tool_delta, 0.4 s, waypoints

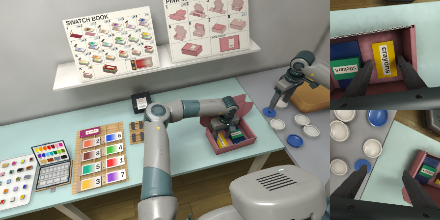R 510 782 704, -1 100 5, -88 1 -47, 84. L 236 954 627, 0 100 0, -96 0 -28, 60. Base. Camera 1763, -5 75 66, 100 7 0

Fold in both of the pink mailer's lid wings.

R500500500 L506511395500498508500 B500500500
